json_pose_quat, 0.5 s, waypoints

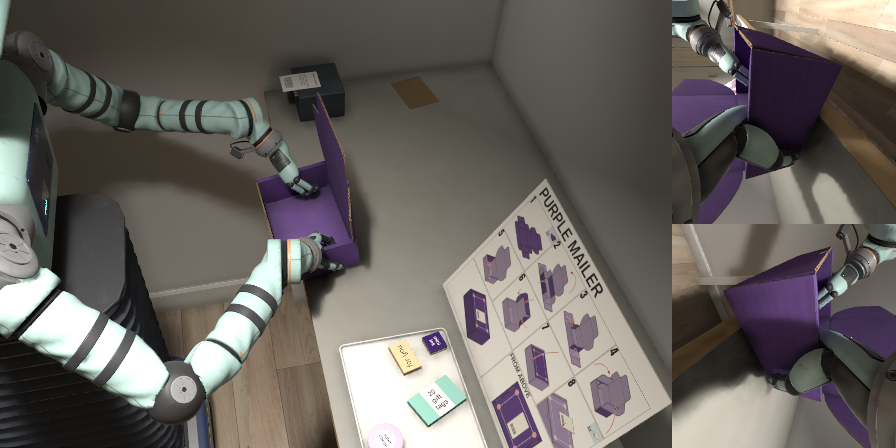R 567 -66 879, 66 -4 -75, 4 100 -1, 7, tips 12 30 104, 18 50 104, 4 49 105. L 553 153 877, 65 11 -75, -15 99 2, 10, tips 13 -30 104, 18 -54 104, 3 -50 105. Base. Camera 392 -895 1956, 13 65 -75, 98 -21 0
{"right": {"position": [0.567, -0.066, 0.879], "rotation": [0.355, 0.018, 0.934, -0.013], "gripper": 0.007, "thumb": [0.012, 0.030, 0.104], "index": [0.018, 0.050, 0.104], "middle": [0.004, 0.049, 0.105]}, "left": {"position": [0.553, 0.153, 0.877], "rotation": [0.353, -0.069, 0.933, 0.035], "gripper": 0.010, "thumb": [0.013, -0.030, 0.104], "index": [0.018, -0.054, 0.104], "middle": [0.003, -0.050, 0.105]}, "base": [0.000, 0.000, 0.000]}

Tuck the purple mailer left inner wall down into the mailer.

{"right": {"position": [0.564, -0.057, 0.878], "rotation": [0.356, 0.054, 0.933, -0.027], "thumb": [0.012, 0.031, 0.103], "index": [0.018, 0.053, 0.104], "middle": [0.004, 0.048, 0.104]}, "left": {"position": [0.566, 0.162, 0.876], "rotation": [0.356, -0.032, 0.934, 0.021], "gripper": 0.000, "thumb": [0.012, -0.033, 0.103], "index": [0.018, -0.055, 0.104], "middle": [0.003, -0.048, 0.105]}}
